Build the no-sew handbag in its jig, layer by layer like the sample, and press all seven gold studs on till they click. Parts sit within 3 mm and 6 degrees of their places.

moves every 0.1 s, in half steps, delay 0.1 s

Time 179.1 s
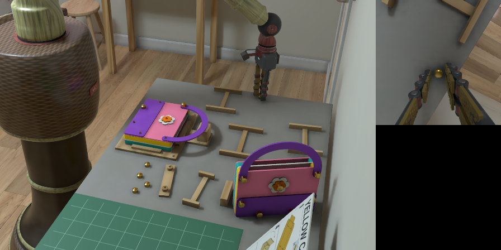C534 R571734643500600500478500598025e484605636

hold
hold
hold
hold
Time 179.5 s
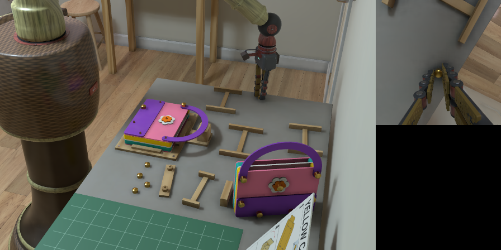C534 R571734643500600500478500598015e484605636

R493484497
R487464495
R472452492
R452452486
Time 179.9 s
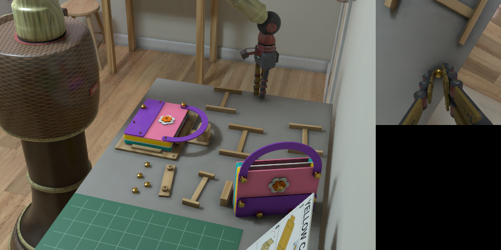C534 R570731643500600500478500598015e483602635

R434462479
R427468475
R421476474
R415478473
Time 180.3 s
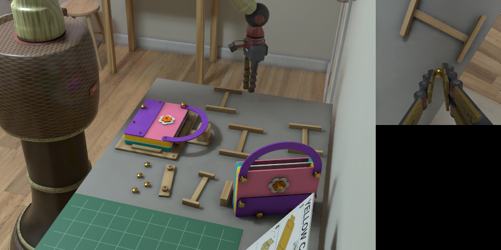C534 R558723639501600500478500598015e477585633

R408480470
R404480469500500502500
R399482468
R399484466
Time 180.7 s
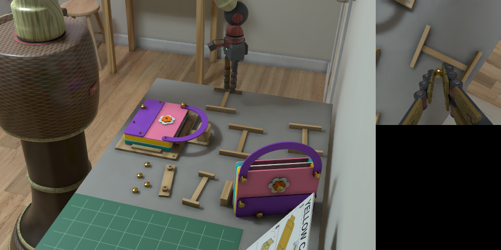C534 R539720633501600500478500598015e468571630

R399486466
R399488468
R399488468
R397490467
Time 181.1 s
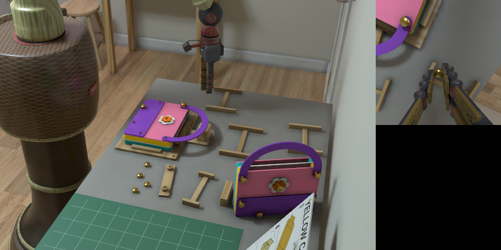C534 R517717626501600501478500598015e459560626

R397490467
R397490467
R404490469
R410492472
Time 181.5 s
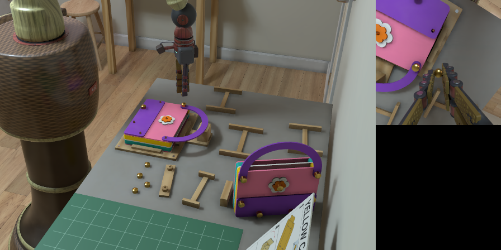C534 R495716618501600500478500598015e449552621

R424494477
R445494483
R467496489
R487496495
